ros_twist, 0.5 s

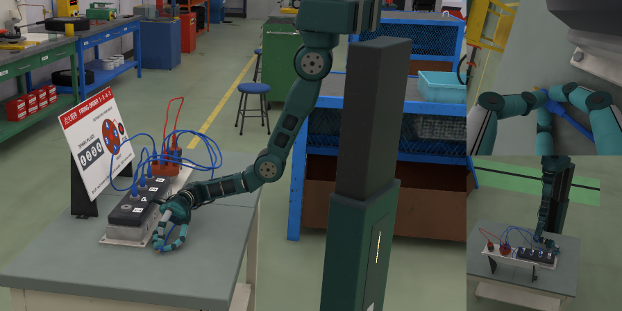R 319 375 868, -24 79 -56, 16 -53 -83, 7, tips 0 -6 146, 13 8 151, -13 8 151. Base. Camera -704 1374 1659, 57 -74 -34, -79 -62 3

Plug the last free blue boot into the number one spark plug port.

twist: {linear: {x: -0.019, y: 0.011, z: 0.039}, angular: {x: -0.04, y: -0.04, z: 0.02}}
gripper: {position: 0.005}
thumb: {thumb_x: 0.000, thumb_y: 0.000, thumb_z: 0.002}
index: {index_x: 0.000, index_y: 0.000, index_z: 0.000}
middle: {middle_x: 0.001, middle_y: 0.002, middle_z: 0.000}
cmd_vel: {linear: {x: 0.000, y: 0.000}, angular: {z: 0.000}}
